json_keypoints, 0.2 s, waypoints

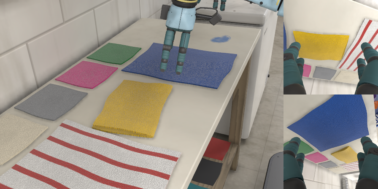R 520 70 210, 20 32 -93, -85 53 0, 112, tips 19 -66 131, 19 66 131, -19 66 131, -19 -66 131. L 469 520 198, 17 4 -98, -26 97 -1, 112, tips 19 66 131, 19 -66 131, -19 -66 131, -19 66 132. Camera 192 1217 536, 41 -75 -51, -89 -44 -6
{"right": {"points": [496.2, 31.5, 320.9, 575.7, 34.7, 209.6, 464.1, 104.5, 209.7], "thumb": [18.6, -65.8, 131.2], "index": [18.6, 65.7, 131.2], "middle": [-18.6, 65.7, 131.2], "ring": [-18.6, -65.7, 131.2]}, "left": {"points": [448.5, 515.1, 315.7, 451.6, 583.6, 197.2, 486.0, 456.4, 197.8], "thumb": [19.1, 65.8, 130.6], "index": [18.6, -66.1, 131.2], "middle": [-18.6, -65.8, 131.3], "ring": [-18.6, 65.8, 131.6]}}

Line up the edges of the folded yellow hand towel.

{"done": true}
